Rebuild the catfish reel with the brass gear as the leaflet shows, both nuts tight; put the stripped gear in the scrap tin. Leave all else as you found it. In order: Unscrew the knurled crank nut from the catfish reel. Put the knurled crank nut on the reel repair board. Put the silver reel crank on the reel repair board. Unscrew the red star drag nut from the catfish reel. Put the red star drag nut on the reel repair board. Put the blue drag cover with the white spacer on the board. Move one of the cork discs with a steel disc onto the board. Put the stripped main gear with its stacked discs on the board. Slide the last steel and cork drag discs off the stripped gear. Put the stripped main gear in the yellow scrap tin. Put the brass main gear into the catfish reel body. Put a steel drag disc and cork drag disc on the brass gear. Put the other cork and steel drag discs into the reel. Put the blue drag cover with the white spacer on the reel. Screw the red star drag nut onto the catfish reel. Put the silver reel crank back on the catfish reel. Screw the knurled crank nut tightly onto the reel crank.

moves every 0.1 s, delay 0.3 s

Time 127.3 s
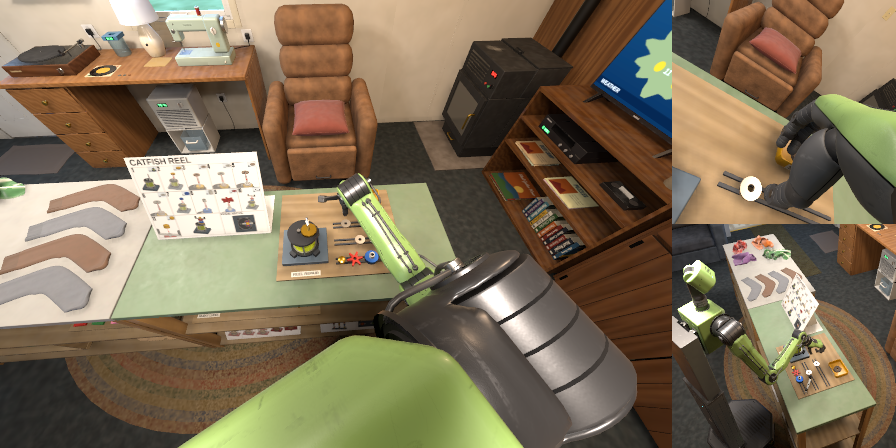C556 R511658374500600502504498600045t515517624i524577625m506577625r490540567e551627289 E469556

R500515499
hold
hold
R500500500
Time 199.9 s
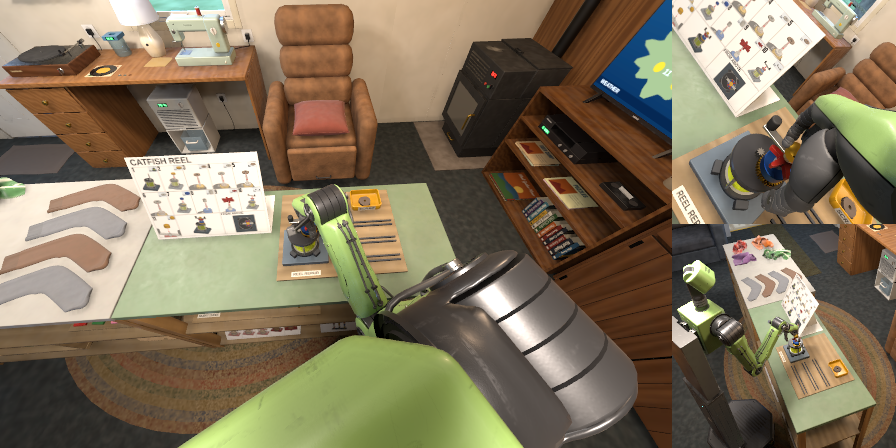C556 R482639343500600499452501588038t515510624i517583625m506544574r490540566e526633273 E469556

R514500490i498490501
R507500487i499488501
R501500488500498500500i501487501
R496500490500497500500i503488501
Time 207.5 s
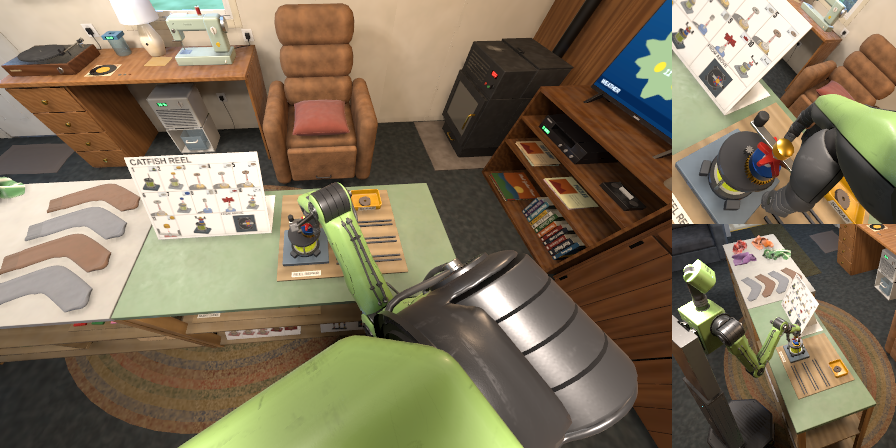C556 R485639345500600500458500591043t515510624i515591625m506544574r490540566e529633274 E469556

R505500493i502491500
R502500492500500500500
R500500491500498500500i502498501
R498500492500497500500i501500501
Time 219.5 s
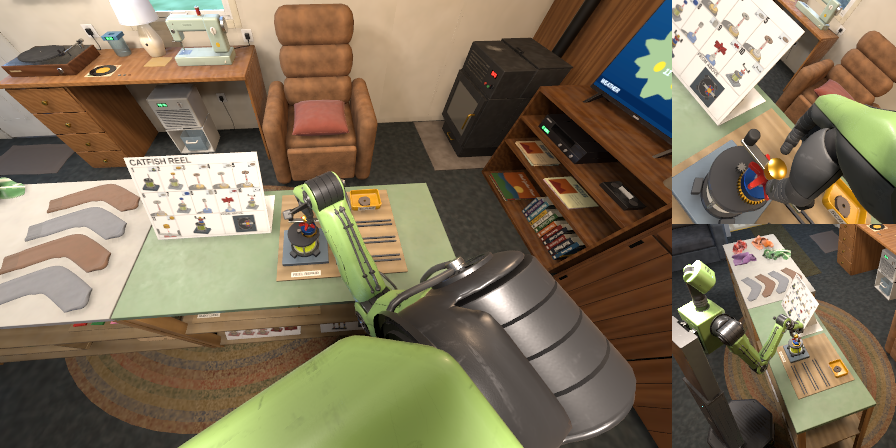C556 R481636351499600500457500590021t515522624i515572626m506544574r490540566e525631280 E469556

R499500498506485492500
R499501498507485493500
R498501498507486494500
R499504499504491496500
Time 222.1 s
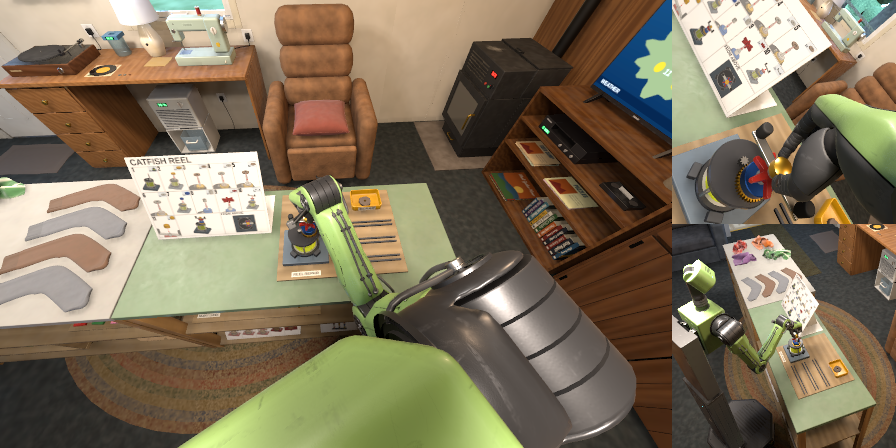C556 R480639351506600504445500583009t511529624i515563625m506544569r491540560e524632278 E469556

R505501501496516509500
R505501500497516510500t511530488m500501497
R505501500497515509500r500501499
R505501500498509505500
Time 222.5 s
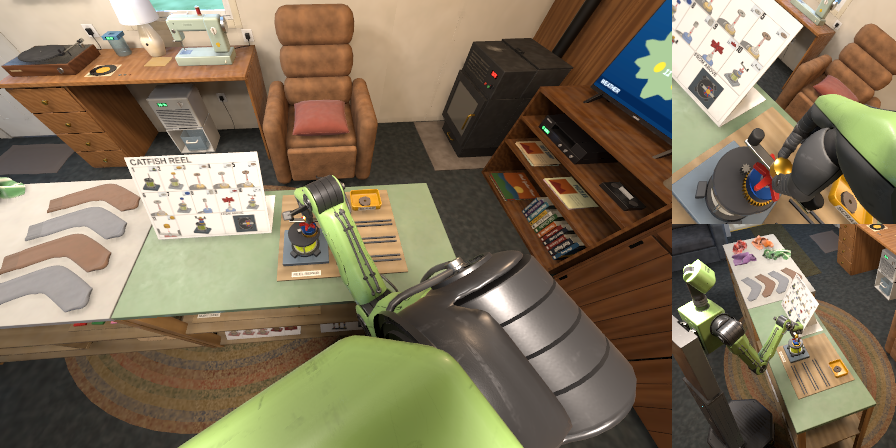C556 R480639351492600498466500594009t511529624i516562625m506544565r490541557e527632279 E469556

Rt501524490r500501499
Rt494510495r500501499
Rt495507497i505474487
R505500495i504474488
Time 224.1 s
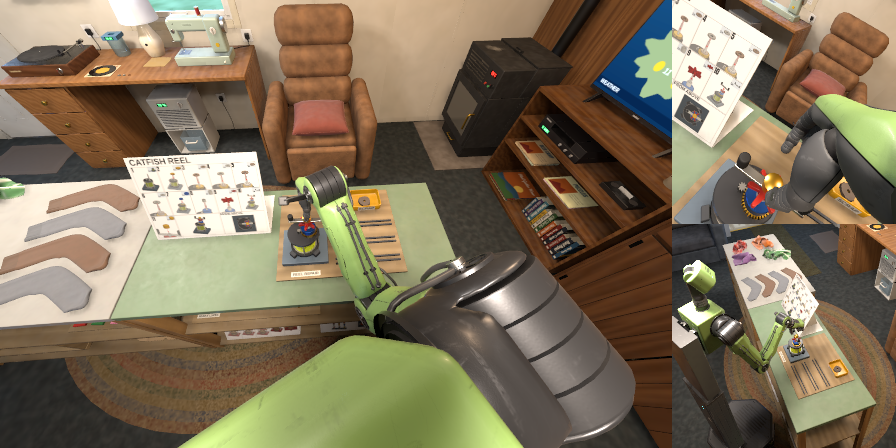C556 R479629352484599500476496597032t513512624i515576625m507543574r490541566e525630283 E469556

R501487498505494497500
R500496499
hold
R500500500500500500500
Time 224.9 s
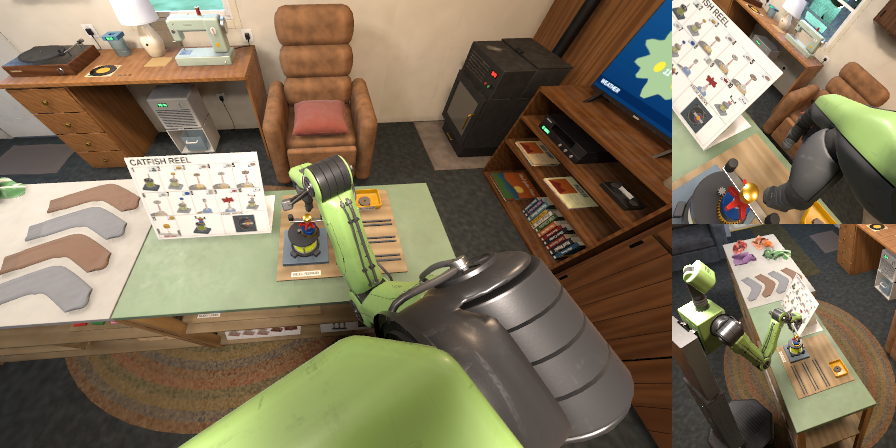C556 R481618351493599512456486589033t515514624i515579625m507543574r490541566e522629286 E469556

hold
hold
hold
hold
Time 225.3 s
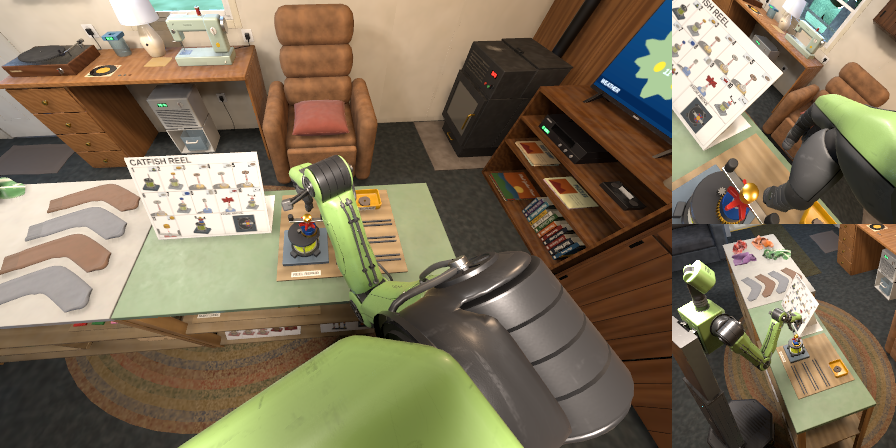C556 R481618351493599512456486589033t515514624i515579625m507543574r490541566e522629286 E469556

done
